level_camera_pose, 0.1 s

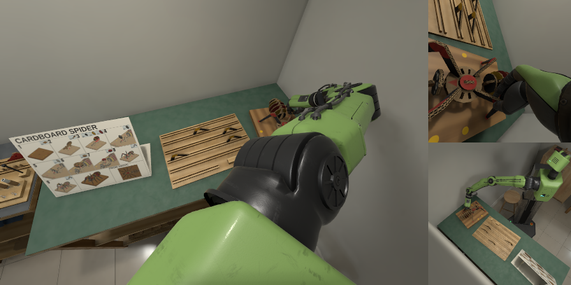R 406 641 588, 20 94 27, -86 4 52, 2, tips 15 36 125, 24 54 125, 6 52 125, -10 43 56. Base. Head -52 58. Camera 766, 0 85 53, 100 0 0
R602660397520594527414504552002t500500500i500500500m500500500r500500500 B500500500 E500500

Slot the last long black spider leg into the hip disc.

R602660397520594527414504552000t500501500
